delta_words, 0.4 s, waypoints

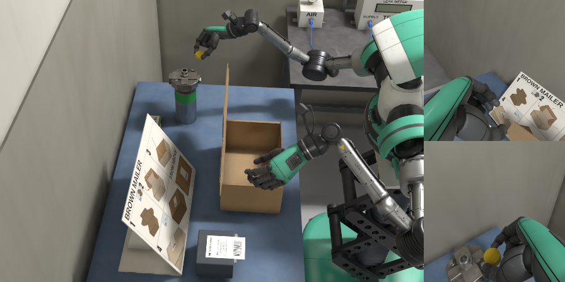R -35 1156 1575, -54 74 -40, -59 1 81, 14, tips 16 27 124, 15 68 125, 6 44 66, -10 42 59, -21 41 54. L 117 1061 944, -68 63 38, 49 0 87, 31, tips 15 -24 124, 21 -70 125, 4 -70 126, -12 -71 122, -27 -73 109. Base. Camera 1433, 0 71 70, 100 -1 0

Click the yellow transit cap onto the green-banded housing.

R left 8 up 7 near 1 tipaway 0 close 14t500503499i500496499m500501498r500500498l500500499 L right 0 tipaway 0 close 1t500500500i500501500m500501500r500500500l500500500
